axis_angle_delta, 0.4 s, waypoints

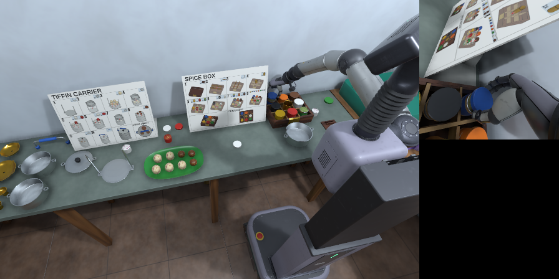R 619 -20 99, 0 0 -100, 63 77 0, 45, tips 13 10 105, 20 68 105, 5 67 105, -8 36 47. Base. Camera -263 485 916, 62 -10 -78, -19 -98 -2

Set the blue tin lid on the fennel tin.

position: 0.1 -0.1 -2.2; rotation: -0.73 -0.68 0.00 0.4; gripper: 3.1; thumb: 0.1 1.1 -0.1; index: -0.1 -0.5 -0.1; middle: 0.0 -0.5 -0.1; ring: 0.0 0.0 0.0
base: 0.0 0.0 0.0
